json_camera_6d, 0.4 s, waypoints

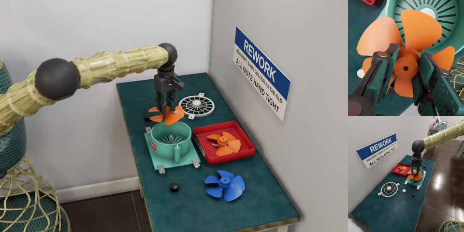R -31 -37 1555, 0 81 58, -81 34 -47, 31. Camera 1025, 0 -82 -58
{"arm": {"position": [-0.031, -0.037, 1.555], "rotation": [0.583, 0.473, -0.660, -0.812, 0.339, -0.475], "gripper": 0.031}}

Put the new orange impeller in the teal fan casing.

{"arm": {"position": [-0.013, 0.014, 1.507], "rotation": [0.591, 0.465, -0.659, -0.807, 0.339, -0.484], "gripper": 0.027}}
